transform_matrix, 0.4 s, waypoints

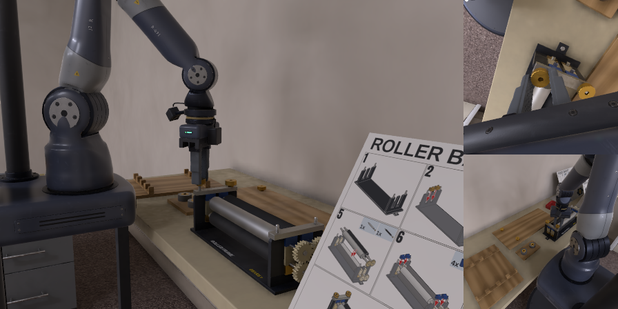R 288 -153 128, -1 1 -100, 77 64 0, 26. Base. Camera -94 -979 337, 48 86 -17, 87 -49 0
matrix: -0.643 0.766 -0.009 0.288 0.766 0.643 0.009 -0.153 0.013 -0.001 -1.000 0.128; gripper: 0.026
base: 0.000 0.000 0.000

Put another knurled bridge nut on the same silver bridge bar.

matrix: -0.643 0.766 -0.009 0.288 0.766 0.643 0.008 -0.152 0.012 -0.001 -1.000 0.120; gripper: 0.015
